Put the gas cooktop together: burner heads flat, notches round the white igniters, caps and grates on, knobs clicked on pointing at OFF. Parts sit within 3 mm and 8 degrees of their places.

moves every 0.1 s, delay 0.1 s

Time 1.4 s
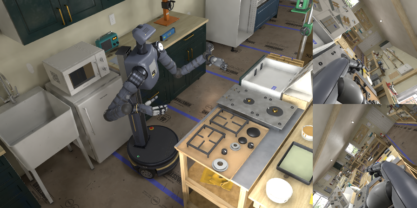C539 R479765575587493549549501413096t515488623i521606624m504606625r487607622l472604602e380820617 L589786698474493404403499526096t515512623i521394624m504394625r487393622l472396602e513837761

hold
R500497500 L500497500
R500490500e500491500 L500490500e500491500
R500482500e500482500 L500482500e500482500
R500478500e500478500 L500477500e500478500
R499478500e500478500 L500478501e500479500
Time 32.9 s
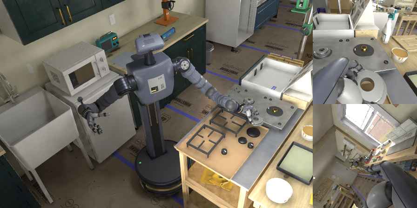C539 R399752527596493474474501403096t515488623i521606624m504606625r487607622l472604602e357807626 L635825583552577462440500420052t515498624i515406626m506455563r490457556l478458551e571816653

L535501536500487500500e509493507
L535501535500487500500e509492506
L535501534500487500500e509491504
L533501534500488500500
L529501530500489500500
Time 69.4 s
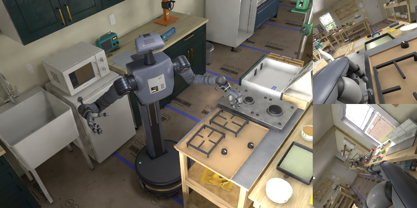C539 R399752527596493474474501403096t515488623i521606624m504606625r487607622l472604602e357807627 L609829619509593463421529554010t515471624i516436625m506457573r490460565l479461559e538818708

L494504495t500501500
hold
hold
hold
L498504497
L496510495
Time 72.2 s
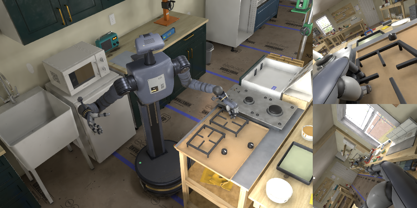C539 R399752527596493474474501403096t515488623i521606624m504606625r487607622l472604602e357807627 L604845613510592463423531556000t515459625i516441626m506456574r490460566l479461560e529823704

Lt506463476i509543473m500500497r500500497
Lt509455463i512548458m500500497r500500497l501500497
Lt509456464m500500497r500500497
Lt509461469i511546462m500500497r500500497l501499498
L501496500t508468478i509543470m500500497r500500497l501499498
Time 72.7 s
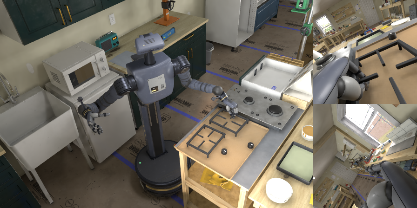C539 R399752527596493474474501403096t515488623i521606624m504606625r487607622l472604602e357807626 L604846613510592463423530556000t513450620i517445625m506456571r490460562l479461556e529823704

L501495500t508474483i508539476m500500497r500500497l500500498
Lt507479488i507534482m500500497l500500498
Lt506485492i505527487m500500497r500499497l500500498
Lm500500497l500499498
Lt507480490i506528485m500500497l500499498
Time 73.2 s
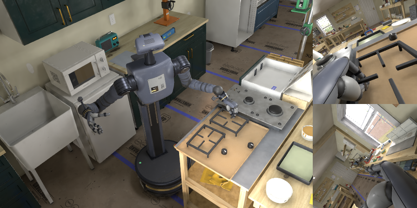C539 R399752527596493474474501403096t515488623i521606624m504606625r487607622l472604602e357807626 L604845613510592463423531556000t512452621i516446625m506456566r490460558l479460553e529823704

L499497500499500500500t506482491i505525487m500499498r499499499
L500496500498499500500l500499499
L500495500496498501500t508476488i506529484r500498499
L500492500494498502500t508476487i506529483m500500499
L500489500491497502500t508479490i505526486
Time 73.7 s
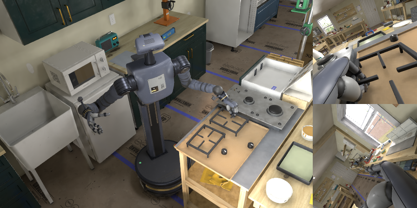C539 R399752527596493474474501403096t515488623i521606624m504606625r487607622l472604602e357807626 L604844613510591460422532554000t510453621i517448624m506455563r490458556l478458551e528823704

L501485500489495503500t509474486i506530482
L501478500488495504500t510469481i507534477
L501468500490496503500t512465476i509537472
L500467501494497502500t515460471i509538468
L499472500t519456465i510538466
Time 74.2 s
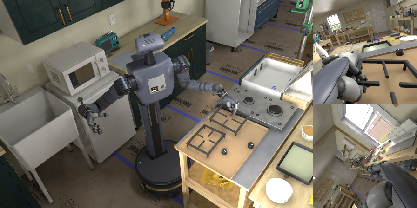C539 R399752527596493474474501403096t515488623i521606624m504606625r487607622l472604602e357807627 L605834612508583445416536541000t505453620i518454622m506454561r490457555l478458551e525824702

L499481501i509534470r500500501
L499490501t519458467
Li508533471
hold
L499497500498500501500t520458466i508533472
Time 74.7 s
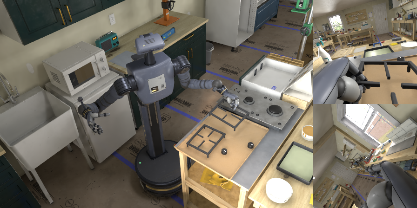C539 R399752527596493474474501403096t515488623i521606624m504606625r487607622l472604602e357807626 L605827612509582444416536540000t505452620i518456621m506454561r490456555l478458551e527824702

L499497500498500502500
hold
hold
Lt520457465
hold
L498498501498500502500t521457464i508532473
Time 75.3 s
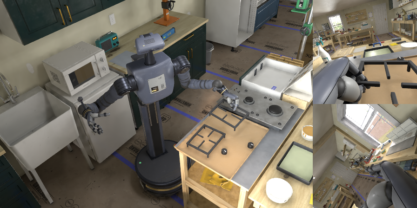C539 R399752527596493474474501403096t515488623i521606624m504606625r487607622l472604602e357807626 L605827612508582443415536540000t506452620i518456621m506454561r490456555l478458551e527824702

hold
hold
hold
L502497502499498501500
L505497503499495501500t522457463i508531474
L509497503498491501500
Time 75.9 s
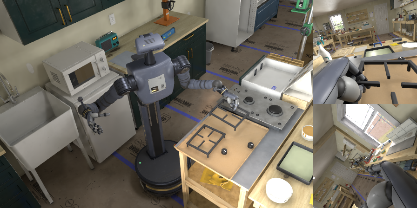C539 R399752527596493474474501403096t515488623i521606624m504606625r487607622l472604602e357807626 L606827612509582443414536537000t506452620i518456621m506454561r490456555l478458551e527824702

L513497504498488501500
L517497505498486501500t522456462i508531475e497511480
L520497505497484501500e501509481
L522498506497482501500e503509480
L522497506498482501500t522456461i508530476e504508478
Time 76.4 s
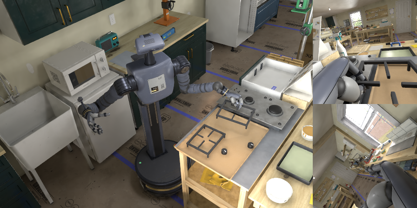C539 R399752527596493474474501403096t515488623i521606624m504606625r487607622l472604602e357807626 L616827614524580445408537513000t507452620i518456621m506454561r490456555l478458551e524830692

L521496505498482501500e505507477
L521496505497482500500e506507476
L521497505497482500500e508506476
L522497505497482500500e510504477
L522496505497482500500e513503478
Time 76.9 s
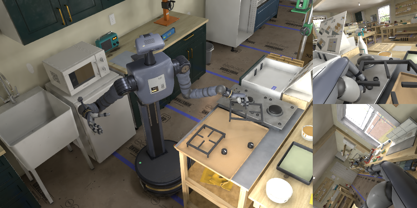C539 R399752527596493474474501403096t515488623i521606624m504606625r487607622l472604602e357807626 L629827617541579455409537481000t507452620i518456621m506454561r490456555l478458551e527834679

L521496505498482500500e515502478
L522496504498482500500e517501479
L522496504497482499500e518498481
L522496505497482499500e520497482
L521496505497482499500e521496482
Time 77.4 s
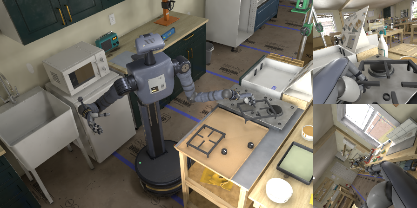C539 R399752527596493474474501403096t515488623i521606624m504606625r487607622l472604602e357807626 L643827620555578470421537450000t507452620i518456621m506454561r490456555l478458551e536834667

L522496505497482499500e520495477
L522496504497482499500e518494471
L522496504498482499500
L522496503498482498500
L522496503498482498500
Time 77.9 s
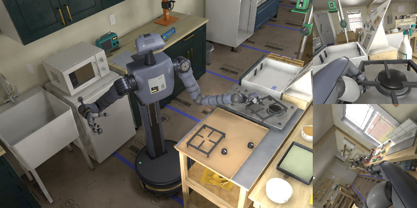C539 R399752527596493474474501403096t515488623i521606624m504606625r487607622l472604602e357807626 L657827622564576489443537426000t507452620i518456621m506454561r490456555l478458551e547830652

L521495504498483498500
L518495504498485498500
L515495503498487498500
L510496502498490498500
L505496501498494498500
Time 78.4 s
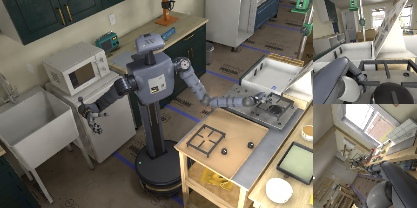C539 R399752527596493474474501403096t515488623i521606624m504606625r487607622l472604602e357807626 L668827625566575508468537413000t507452620i518456621m506454561r490456555l478458551e559822638

L501496500
L499495500499499499500
L498495500499500498500
L498496500498500497500
hold
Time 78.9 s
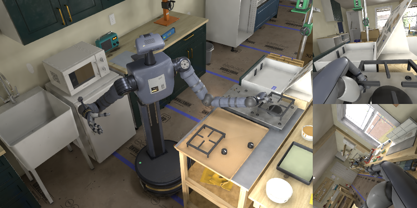C539 R399752527596493474474501403096t515488623i521606624m504606625r487607622l472604602e357807626 L669826625566574510472537412000t507452619i518456621m506454561r490456555l478458551e561819636

hold
L498496500499500498500
hold
L498499500
L498505500
L498510499499500499500
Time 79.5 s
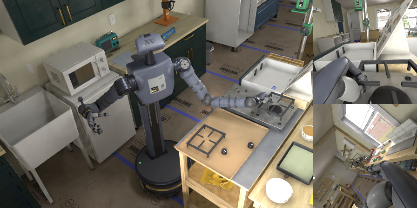C539 R399752527596493474474501403096t515488623i521606624m504606625r487607622l472604602e357807626 L669827625567574510472537411000t507452619i518456621m506454561r490456555l478458551e561820636

L498512499
L498510500
L498508501499500499500
L498504500
L498500500
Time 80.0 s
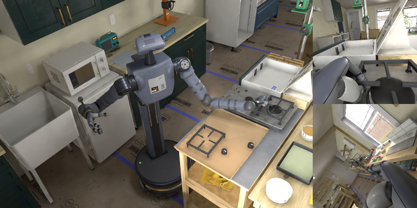C539 R399752527596493474474501403096t515488623i521606624m504606625r487607622l472604602e357807626 L669835625566574510472538412000t507452619i518456621m506454561r490456555l478458551e560820637

hold
hold
L499500500501501501500t518463474i505524484
L499500500501502504500t507486494i502509496m500500501
L498499499501504507500t500501500i500499500
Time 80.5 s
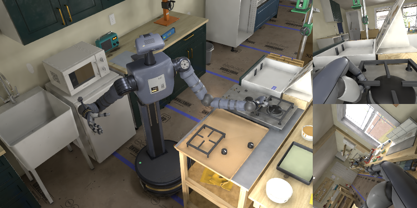C539 R399752527596493474474501403096t515488623i521606624m504606625r487607622l472604602e357807626 L669835625564576511470539413000t507452620i518456621m506454561r490456555l478458551e560820637

L498498499502505509500t500502500i500499500
L498497498503506512500t501503500i500498500
L497497498503507515500t501503500i500497500r500500499
L497497498503506514500t505515503i498485502m500502503r500500503l500502504
L498498498503505512500t508519504i497480502m500502508r500503506l500501503
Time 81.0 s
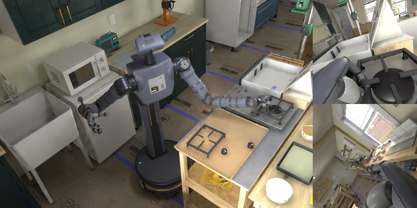C539 R399752527596493474474501403096t515488623i521606624m504606625r487607622l472604602e357807626 L668835624548587510453534418000t506457620i518450622m506454562r490457556l478458551e562819636

L498499498502504509500t508516503i497482502m500502509r500501504l501502505
L500500500501503506500t504506502i499493502m500500504r500502505l501500503
Li500500501m500500502r500501505l500500503
L500500500m500500502l500500503
Ll500500502
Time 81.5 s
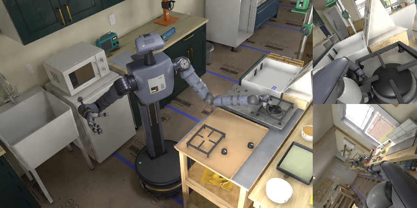C539 R399752527596493474474501403096t515488623i521606624m504606625r487607622l472604602e357807626 L667835624537592510445531422015t514474624i515432625m506456570r490460564l478460557e565817635

Lm500500502r500500501
Lm500500502l501501501
Lm500500502
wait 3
L500500501
hold
hold
L501500500
hold
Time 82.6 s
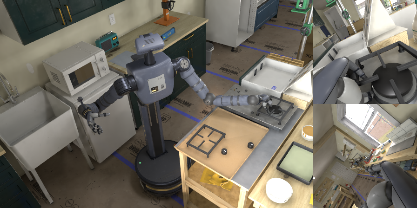C539 R399752527596493474474501403096t515488623i521606624m504606625r487607622l472604602e357807626 L667835624537592510445531422014t514474625i515433625m506457574r490460566l479461559e564817635

L500496500
L499489500
L497481498500502500500
L493474495501506500500
L487475491501511500500
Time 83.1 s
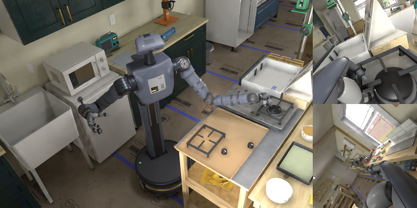C539 R399752527596493474474501403096t515488623i521606624m504606625r487607622l472604602e357807626 L666829623538592509443531424014t514474625i515433625m506457574r490460566l479461559e565816634

L482482488500515500500
L479490486500518500500
L479495485500519500500e484515515
L479497486500519500500
L479498486500519501500
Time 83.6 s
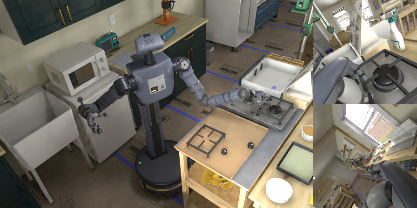C539 R399752527596493474474501403096t515488623i521606624m504606625r487607622l472604602e357807626 L656821615539592498423532445014t514474625i515433625m506457574r490460566l479461559e558823639

L479498485500518501500
L480498485500518500500
L480499485499519500500
L480499485499519500500
L480499486500519500500
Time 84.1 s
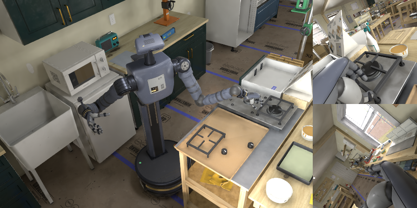C539 R399752527596493474474501403096t515488623i521606624m504606625r487607622l472604602e357807626 L644820607535592484408531476014t514474625i515433625m506457574r490460566l479461559e550828647

L479499486500519500500e495504519
L479499485500518500500e497503519
L480499485500518500500
L480499485500519501500
L480499485499519501500
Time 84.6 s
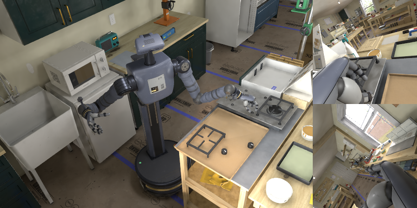C539 R399752527596493474474501403096t515488623i521606624m504606625r487607622l472604602e357807626 L632820598528592473406531510014t514474625i515433625m506457574r490460566l479461559e547831657

L481499485499519500500
L480499486500519500500
L480499485500518500500
L480500485500518500500
L480500485500519501500
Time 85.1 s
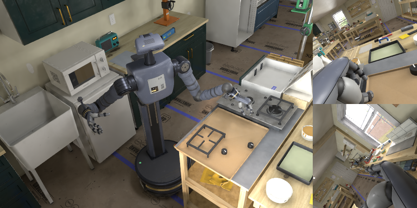C539 R399752528596493474474501403096t515488623i521606624m504606625r487607622l472604602e357807626 L620819590517592465415531542014t514474625i515433625m506457574r490460566l479461559e548830664

L480500484499519501500
L481501484499519500500
L481501485500519500500
L480501485500519500500
L480502484500518500500
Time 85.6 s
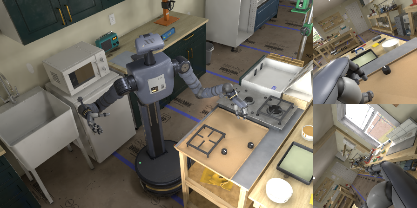C539 R399752527596493474474501403096t515488623i521606624m504606625r487607622l472604602e357807626 L608820581503592462436531570014t514474625i515433625m506457574r490460566l479461559e552828670

L481503484500518501500
L480503484500519501500
L480503484500519500500
L480503484499519500500
L480503484499518500500
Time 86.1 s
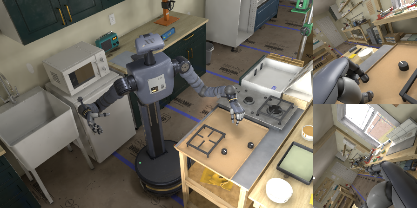C539 R399752527596493474474501403096t515488623i521606624m504606625r487607622l472604602e357807626 L596821573489592464465531588014t514474625i515433625m506457574r490460566l479461559e558825670

L480504484500518500500
L481505484500519500500
L481505484500519501500e508496484
L480505483500518501500
L479506483500518500500
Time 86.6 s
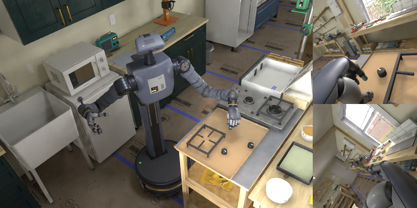C539 R399752527596493474474501403096t515488623i521606624m504606625r487607622l472604602e357807626 L585824564477592469498531595014t514474625i515433625m506457574r490460566l479461559e564822665

L480506483500519500500
L480506483500519500500
L480506483500518500500
L480507484500518500500
L481506485500517500500
